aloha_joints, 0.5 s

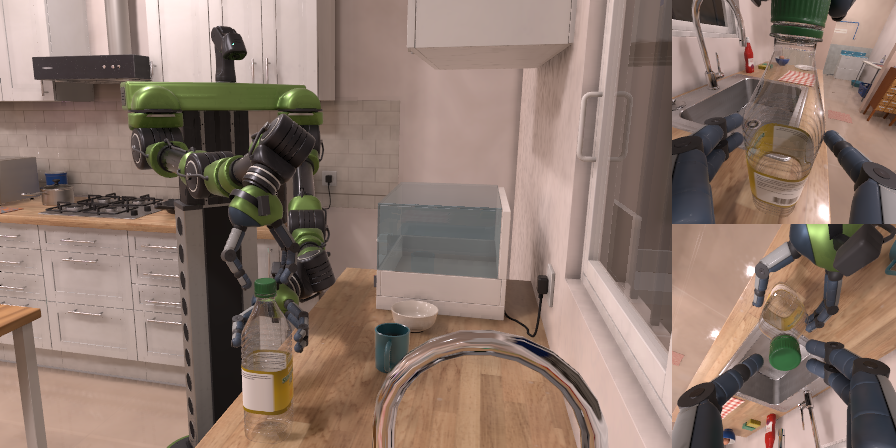R joints -5 79 33 -42 -99 -91, 844 -234 281, 24 0 -97, 2 100 0, 46, tips 0 -31 145, 12 32 146, -12 32 146. L joints -25 51 43 72 -49 25, 832 -224 165, 83 -50 -26, -51 -86 1, 89, tips 0 53 147, 12 -53 147, -12 -53 147. Torso joints 616. Camera 1657 -572 558, -84 49 -21, 51 86 0
[-0.428, 0.882, 0.759, 1.251, -0.862, 0.437, 0.70, 0.000, 0.053, 0.147, 0.012, -0.053, 0.147, -0.012, -0.053, 0.147, -0.085, 1.372, 0.574, -0.732, -1.730, -1.582, 0.36, 0.000, -0.031, 0.145, 0.012, 0.032, 0.146, -0.012, 0.032, 0.146, 0.616]

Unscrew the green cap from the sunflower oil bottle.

[-0.430, 0.958, 0.603, 1.314, -0.838, 0.339, 0.72, 0.000, 0.053, 0.146, 0.012, -0.052, 0.147, -0.012, -0.052, 0.147, -0.084, 1.372, 0.551, -0.728, -1.711, -1.566, 0.40, 0.000, -0.034, 0.146, 0.012, 0.033, 0.147, -0.012, 0.033, 0.147, 0.616]
